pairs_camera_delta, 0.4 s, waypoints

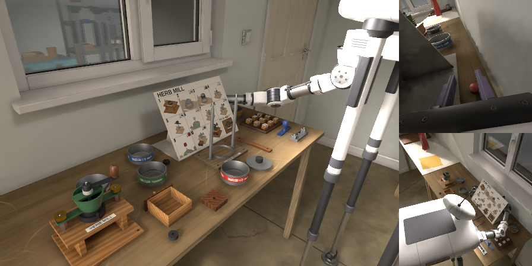R -113 -55 1309, -69 59 -42, -68 -33 65, 38. Base. Camera 590, 2 -89 -45

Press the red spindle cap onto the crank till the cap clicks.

position x=-2 y=+6 z=+3 rotation rx=+0.7 ry=+1.0 rz=-0.2 | base forward=+0 left=+0 turn_left=+0.0
